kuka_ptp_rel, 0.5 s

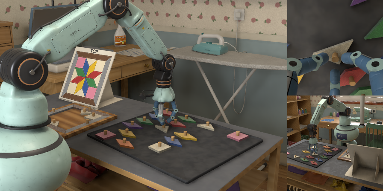R joints 9 51 84 2 39 -33, 563 -90 829, 1 1 -100, 92 39 1, 25, tips 0 -21 146, 18 10 146, -17 10 146. Torso joints 303. Base. Camera -631 -1018 1413, 72 63 -30, 65 -76 -2

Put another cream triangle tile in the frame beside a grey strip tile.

PTP_REL {A1 0.00, A2 2.10, A3 -1.02, A4 -0.05, A5 -0.84, A6 0.00}
GRIP(13.7)
SET_thumb({thumb_x 0.0, thumb_y 7.8, thumb_z -0.1})
SET_index({index_x -5.0, index_y -3.0, index_z -0.2})
SET_middle({middle_x 4.6, middle_y -2.8, middle_z 0.1})
